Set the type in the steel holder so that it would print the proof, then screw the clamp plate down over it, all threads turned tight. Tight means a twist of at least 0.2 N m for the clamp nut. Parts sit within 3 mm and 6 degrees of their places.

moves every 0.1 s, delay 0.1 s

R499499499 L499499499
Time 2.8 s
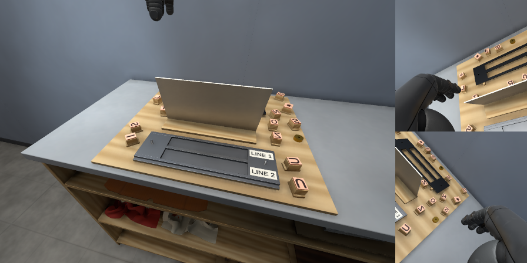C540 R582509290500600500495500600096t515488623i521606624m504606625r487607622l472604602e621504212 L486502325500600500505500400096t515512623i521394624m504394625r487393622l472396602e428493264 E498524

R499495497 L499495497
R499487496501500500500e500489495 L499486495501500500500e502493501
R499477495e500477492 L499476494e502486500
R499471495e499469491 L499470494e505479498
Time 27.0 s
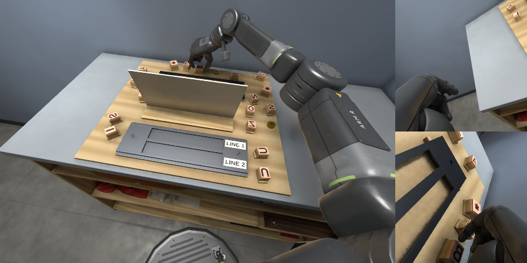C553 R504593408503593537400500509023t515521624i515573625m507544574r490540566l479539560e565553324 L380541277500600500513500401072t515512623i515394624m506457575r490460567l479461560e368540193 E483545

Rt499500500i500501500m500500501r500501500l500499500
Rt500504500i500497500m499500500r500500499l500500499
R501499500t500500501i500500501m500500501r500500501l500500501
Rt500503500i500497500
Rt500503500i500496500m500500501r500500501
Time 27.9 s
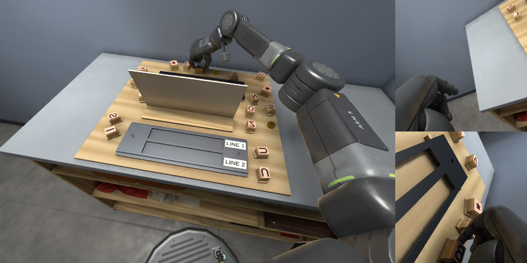C553 R504594408503593537400500509015t515526624i515569625m506544574r490540566l478539560e564554324 L380541277500600500513500401072t515512623i515394624m506457575r490460567l479461560e368540193 E483545

Rt501511497i502489497
Rm500500497r500500497l501501497
Rt501511497i501489497m500500497r500500497l501500497
R501497499m500500497r500500497l500500498
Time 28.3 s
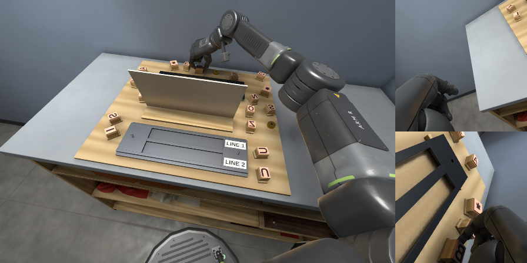C553 R504594408503593537400500509013t515527624i516568625m506544570r490540562l479540556e564554324 L380541277500600500513500401072t515512623i515394624m506457575r490460567l479461560e368540193 E483545

R501494499m500500497r500500497l500500498
R501486499
R501478498m500500497r500501497l500501498
R502471491499504500500
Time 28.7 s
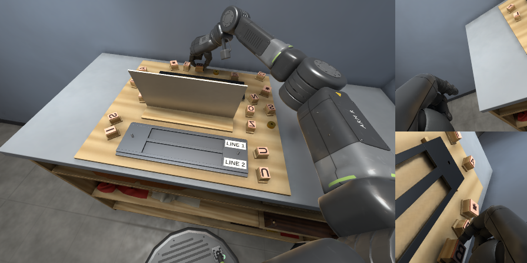C553 R504590408503593537400500509013t515527624i515567625m506544567r490540559l479540554e564553324 L380541277500600500513500401072t515512623i515394624m506457575r490460567l479461560e368540193 E483545

R503468481499508500500m500500497l500501498
R503466467499513500500r499501498e537480492
R503467456498517500500
R503468450497520500500m500501499r499501499l500501499
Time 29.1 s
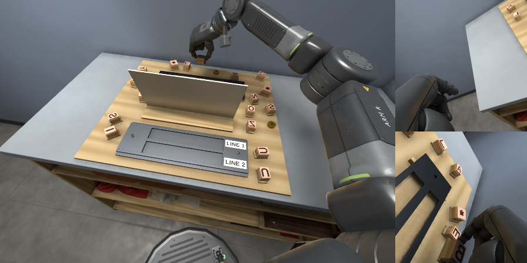C553 R505577398509593536403500523013t515527624i515567625m506544564r490542556l478541551e573546322 L380541276500600500513500401072t515512623i515394624m506457575r490460567l479461560e368540192 E483545

R502467450497520501500
R501466450497520500500
R501466451497520500500
R501466451497520499500e505473492
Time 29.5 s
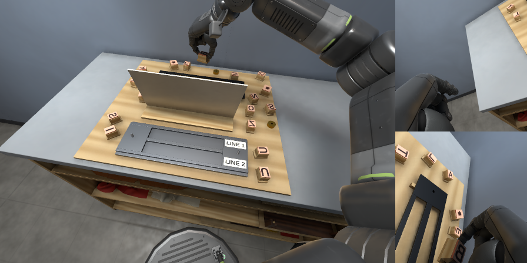C553 R507562376519594528415502552014t515527624i515567625m506545563r490542556l478542551e586535316 L380541277500600500513500401072t515512623i515394624m506457575r490460567l479461560e368540193 E483545

R500466451497520499500e499472493
R500466451497520499500e495470493
R500467450497520499500
R501470448497520499500
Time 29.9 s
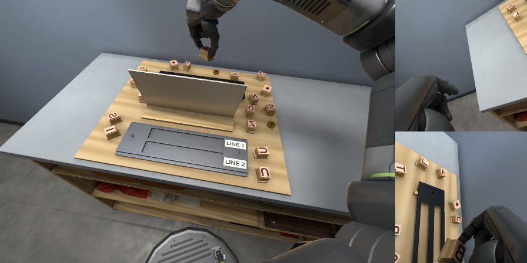C553 R507551358525595520430504572014t515527624i515567625m506545563r490542556l478542551e586526314 L380541277500600500513500401072t515512623i515394624m506457575r490460567l479461560e368540193 E483545

R501474447497519498500
R502482445497519498500e487472492
R503492443496519498500e489466486
R505507444496519498500e492463481
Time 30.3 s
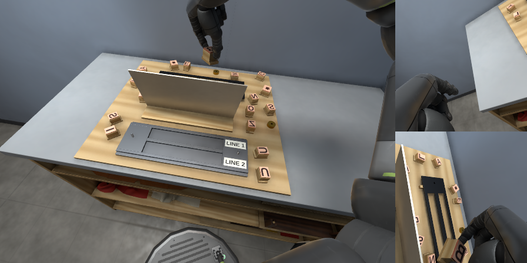C553 R509542333532595508456507589014t515527624i515567625m506545563r490542556l478542551e582511309 L380541277500600500513500401072t515512623i515394624m506457575r490460567l479461560e368540193 E483545

R506520447496519498500e492464479
R508533454497519498500e490474485
R509541461497519498500e486481490
R510546468496520498500e482489497
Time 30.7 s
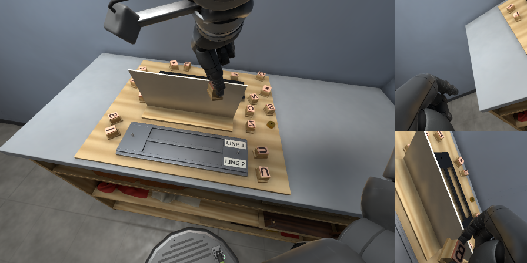C553 R511552316535594498478511597014t515527624i515567625m506545563r490542556l478542551e580502304 L380541277500600500513500401072t515512623i515394624m506457575r490460567l479461560e368540193 E483545

R509549472496519498500e479497505
R509550477497518498500e476505512
R509548481498517498500e475509514
R506538488498513498500e480510513
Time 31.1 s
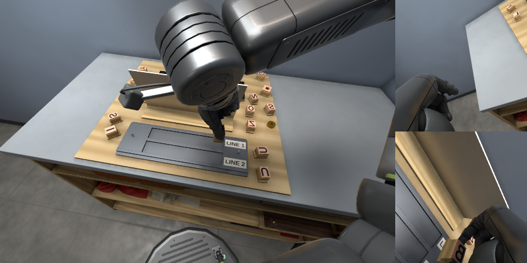C553 R515572304535592484504515599014t515527624i515567625m506545563r490542556l478542551e572500305 L380541277500600500513500401072t515512623i515394624m506457575r490460567l479461560e368540193 E483545

R504528493498508499500e485509509
R502514498e493505505
hold
hold
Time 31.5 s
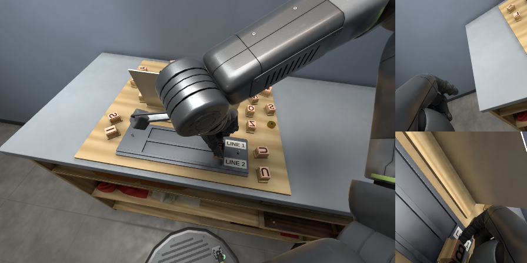C553 R516583301535591479514517598014t515527624i515567625m506545563r490542556l478542551e566503309 L380541277500600500513500401072t515512623i515394624m506457575r490460567l479461560e368540193 E483545

R501499499
Rt500511498r500501500
R501503500
R502509499
R502514499
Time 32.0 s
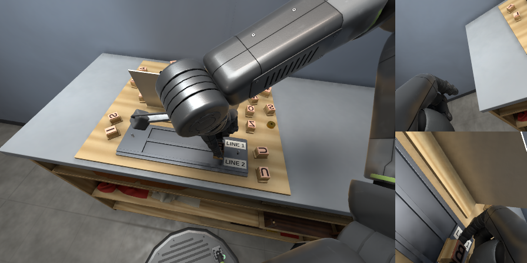C553 R516583301535591479514517598014t515527624i515567625m506545563r490543556l478542551e565504309 L380541277500600500513500401072t515512623i515394624m506457575r490460567l479461560e368540193 E483545

R502515499
R502512500
R502509500
R502505500
